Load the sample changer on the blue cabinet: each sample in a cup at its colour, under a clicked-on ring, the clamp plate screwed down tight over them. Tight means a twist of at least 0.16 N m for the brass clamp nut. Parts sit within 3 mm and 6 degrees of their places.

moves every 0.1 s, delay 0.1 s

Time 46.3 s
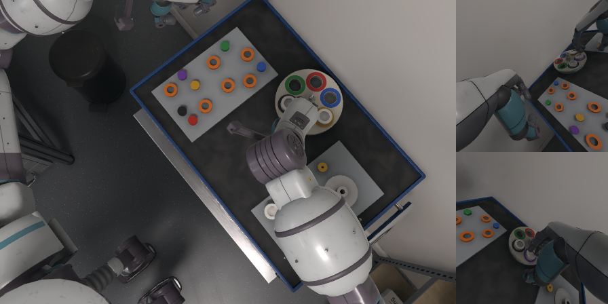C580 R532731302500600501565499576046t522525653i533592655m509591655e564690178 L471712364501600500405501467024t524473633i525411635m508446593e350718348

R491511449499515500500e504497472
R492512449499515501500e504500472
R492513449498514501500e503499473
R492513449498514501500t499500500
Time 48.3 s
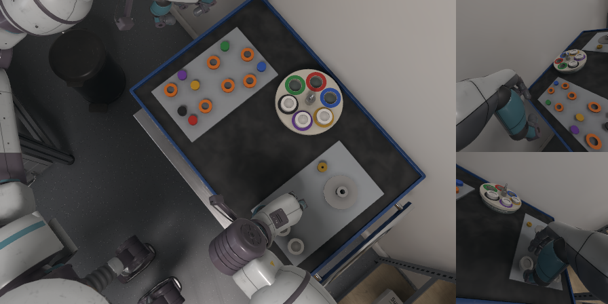C580 R524746255500600500590500543047t521524653i533591655m509591655e567692149 L471712364501600500406501467024t524473633i525411635m508446593e350718348

R499513501
R499511500
R500507500
hold
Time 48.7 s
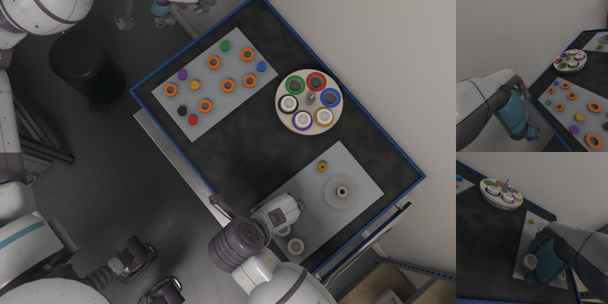C580 R524751255500600500591500542047t521524653i533591655m509591655e568695150 L471712364501600500406501467024t524473633i525411635m508446593e350718348

hold
R500500500
hold
Rt500502500i500497500m500498500
Rt500505500i500494500m500495500
Rt500508500i500494500m500495500
Rt500504500i500494500m500495500
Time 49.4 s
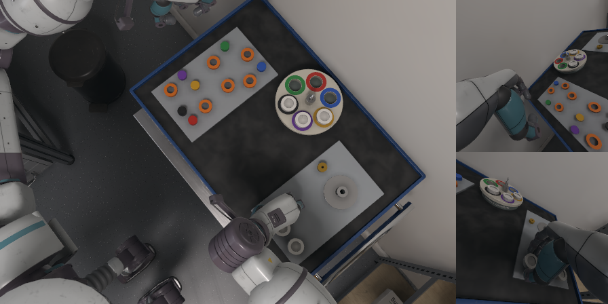C580 R524751255500600500591500543040t521527653i533587655m509588655e568696150 L471712364501600500406501467024t524473633i525411635m508446593e350718348

Rt500504500i500495500m500495500
Rt500501500i500498500m500499500
Rt501505499i500498499m500499499
Rt501509498i500496498m500498498
R500499500t501510498m500497499
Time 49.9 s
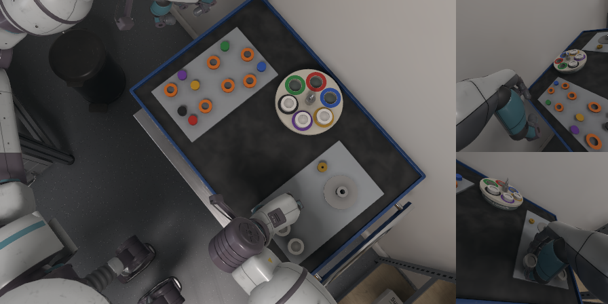C580 R524751255500600500591500542034t521530653i534584655m509585655e568696150 L471712364501600500406501467024t524473633i525411635m508446593e350718348

R500494500t501510498i499494499m500495499
R501488501
R504479508500503500500e497485507
R509472517500506500500i499494499e496482516
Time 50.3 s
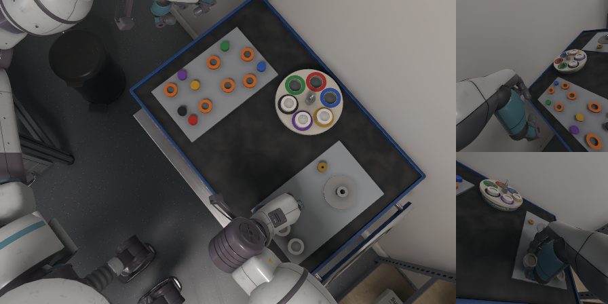C580 R524749255500600500590500543032t521532653i534584655m509584654e568695150 L471712364501600500406501467024t524473633i525411635m508446593e350718348

R515470530500509500500t501511498e495478525
R520474540500511500500e490468533
R524478547500513499500e488468540
R525480548500515499500i499493498e489479543
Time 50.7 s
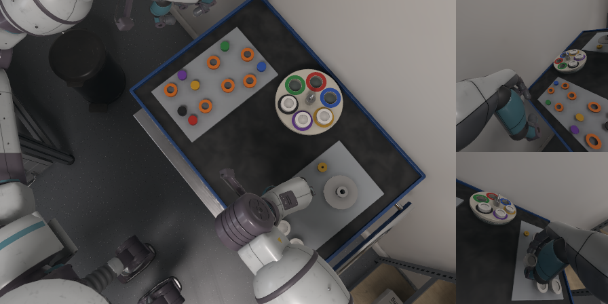C580 R530738266499600500595501532031t521532653i534584655m509584654e565685159 L471712364501600500406501467024t524473633i525411635m508446593e350718348

R525483548500516499500e488484545
R526484549501516499500e482475545
R526485549501516499500e480476544
R526485549501516499500e480485547
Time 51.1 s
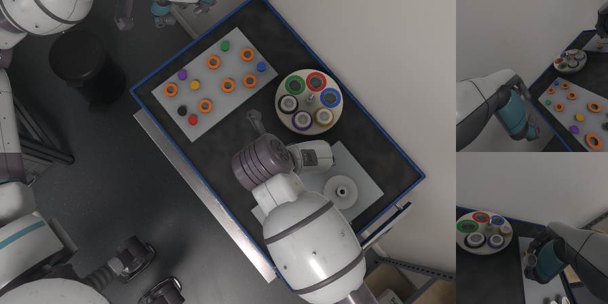C580 R540730286499600499599501510031t521532653i534583655m509584654e560676178 L471712364501600500406501467024t524473633i525411635m508446593e350718348

R526487549501516499500e480495551
R527490550501516498500e477496551
R527497550500515498500e471491551
R526502550501515498500e469495552
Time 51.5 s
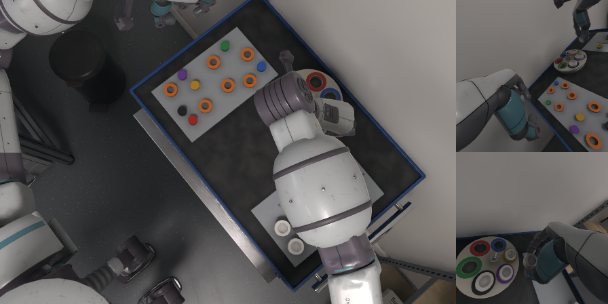C580 R551725307499600499599501487031t521532653i534583655m509584654e551672198 L471712364501600500406501467024t524473633i525411635m508446593e350718348

R522511545501513498500e473507549
R519523536501511499500e480519543
R514529524501509499500
R509529513501507498500
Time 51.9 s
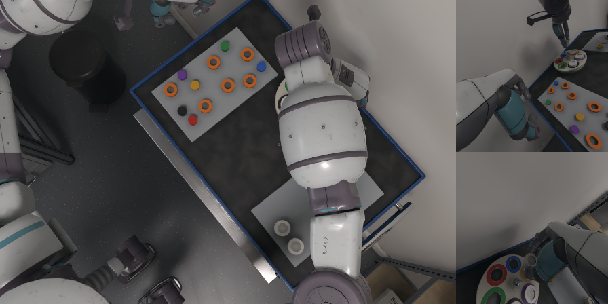C580 R560729325499600499595501468031t521532653i534583655m509584654e539674218 L471712364501600500406501467024t524473633i525411635m508446593e350718348

R503522505
R501514501501501499500
R500507500
R500505500
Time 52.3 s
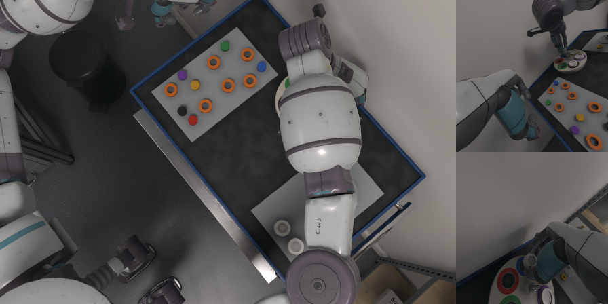C580 R562738329500600500593500462031t521532653i534583655m509584654e538680223 L471712364501600500405501467024t524473633i525411635m508446593e351719348

R500504500
hold
hold
hold
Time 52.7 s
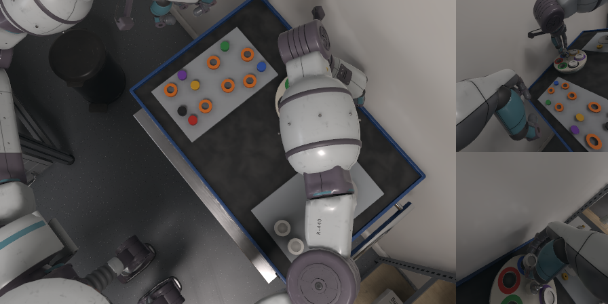C580 R562739329500600500593500462031t521532653i534583655m509584654e539680223 L471712364501600500406501467024t524473633i525411635m508446593e350719348

R499503499504500498500
R498507498508500496500
R499509497509500496500e512499484
R499509497507500498500e509499487
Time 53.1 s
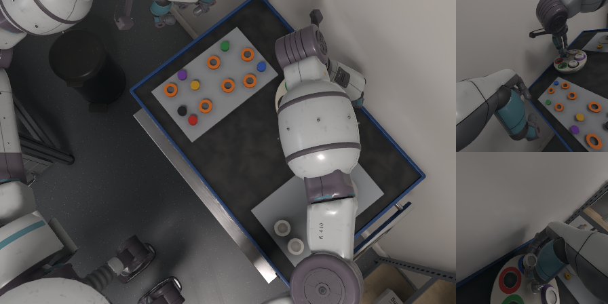C580 R562741329503600505593499462031t521532653i534583655m509584654e541681221 L471712364501600500406501467024t524473633i525411635m508446593e350719348

R499506499504500499500
R499505500
R500502500
R500501498
